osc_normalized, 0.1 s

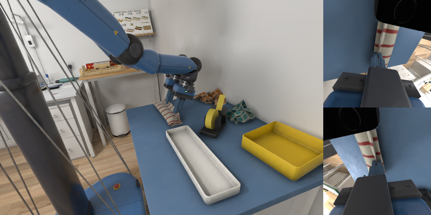R 487 -4 41, -41 -2 -91, 91 3 -41, 2. L 483 128 40, -41 -1 -91, -91 -3 41, 2. Base. Camera 275 -688 397, 18 89 -42, 97 -24 -10

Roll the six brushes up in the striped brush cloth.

[0.020, 0.001, -0.015, 0.000, 0.000, 0.000, 1.00, 0.017, 0.000, -0.012, 0.000, 0.000, 0.000, 0.97, 0.000, 0.000, 0.000]
